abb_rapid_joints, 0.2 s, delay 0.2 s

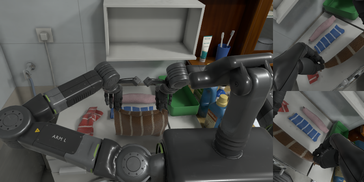R joints 104 6 -81 107 73 -97 92, 376 89 221, -11 0 -99, 98 13 -11, 0, tips 16 38 124, 24 50 126, 3 49 126, -12 47 121, -28 49 110. L joints 125 75 -103 129 87 -77 47, 378 274 222, -12 0 -99, -98 15 11, 0, tips 17 -40 126, 25 -53 126, 4 -49 126, -13 -47 121, -28 -49 109. Torso joints 292. Base. Camera -301 249 786, 81 -7 -58, -6 -100 3
T_ROB_R: MoveAbsJ [103.7,6.3,-81.1,107.3,73.1,-96.9,91.7], vmax, fine, tool0;
T_ROB_R: g_MoveTo 0.0;
T_ROB_R: Set_thumb [16.2,38.3,124.5];
T_ROB_R: Set_index [24.1,50.1,125.6];
T_ROB_R: Set_middle [3.1,48.9,125.8];
T_ROB_R: Set_ring [-12.2,46.9,121.3];
T_ROB_R: Set_little [-27.9,49.4,109.7];
T_ROB_L: MoveAbsJ [125.3,74.8,-103.3,129.1,86.9,-77.3,47.5], vmax, fine, tool0;
T_ROB_L: g_MoveTo 0.0;
T_ROB_L: Set_thumb [17.2,-40.3,125.6];
T_ROB_L: Set_index [24.7,-52.6,126.3];
T_ROB_L: Set_middle [3.7,-49.4,126.4];
T_ROB_L: Set_ring [-12.6,-46.7,121.4];
T_ROB_L: Set_little [-27.9,-49.0,109.1];
Set_torso [292.3];
Set_base [0.0,0.0,0.0];

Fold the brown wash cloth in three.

T_ROB_R: MoveAbsJ [108.0,6.2,-80.0,105.7,78.9,-96.9,91.1], vmax, fine, tool0;
T_ROB_R: Set_thumb [18.2,64.1,113.4];
T_ROB_R: Set_index [19.7,35.1,118.9];
T_ROB_R: Set_middle [4.5,41.2,121.5];
T_ROB_R: Set_ring [-12.2,46.8,121.3];
T_ROB_R: Set_little [-27.8,49.4,109.7];
T_ROB_L: MoveAbsJ [129.2,73.5,-102.4,127.3,92.1,-81.2,46.4], vmax, fine, tool0;
T_ROB_L: Set_thumb [17.6,-68.3,113.2];
T_ROB_L: Set_index [20.2,-38.3,120.0];
T_ROB_L: Set_middle [4.8,-39.8,121.2];
T_ROB_L: Set_little [-27.9,-49.6,109.1];
Set_torso [293.6];
Set_base [0.1,-0.1,0.0];
